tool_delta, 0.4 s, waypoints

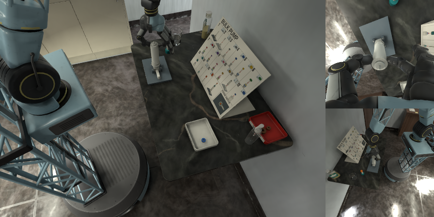R -69 628 804, 0 100 0, 99 0 -14, 33, tips 0 -29 157, 30 96 176, 0 27 160, -30 94 176. Camera 1551, -3 83 55, 100 4 0

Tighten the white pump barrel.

R492501504501500597485t500516492i500500500m500472485r500500500
